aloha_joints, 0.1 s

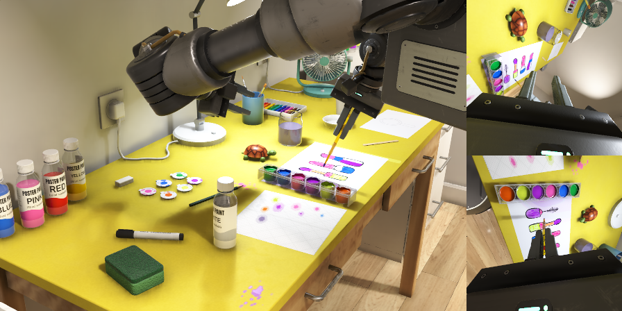R joints 87 18 -114 119 -61 -32 -115, 458 -92 129, 29 17 -94, 81 47 34, 6. L joints 59 24 -61 62 -57 22 -45, 626 54 178, 5 -88 -47, 27 -44 86, 33. Torso joints 772. Camera -398 806 591, 75 -53 -40, -57 -82 1
[1.034, 0.413, -1.059, 1.089, -0.996, 0.383, -0.781, 0.30, 1.520, 0.321, -1.981, 2.073, -1.066, -0.564, -2.008, 0.05, 0.772]

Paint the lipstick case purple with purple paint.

[1.035, 0.413, -1.059, 1.087, -0.996, 0.385, -0.782, 0.30, 1.498, 0.460, -1.987, 2.036, -0.992, -0.555, -2.168, 0.00, 0.772]
